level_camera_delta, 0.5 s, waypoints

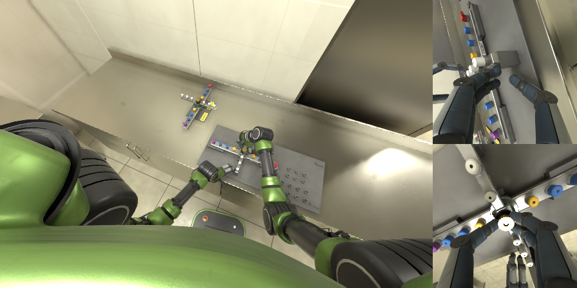R 166 840 416, 4 100 -4, 72 -5 -69, 16, tips 0 -17 144, 12 16 146, -12 16 146. L 76 877 299, 67 62 41, -53 79 -32, 13, tips 0 16 145, 12 -14 146, -12 -14 146. Base. Camera 941, 0 88 47, 100 0 0

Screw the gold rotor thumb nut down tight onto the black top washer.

R500500500502559500485t500517493i500485494m500487495 L500500500500500500501t500500500i500500500m500500500 B500500500
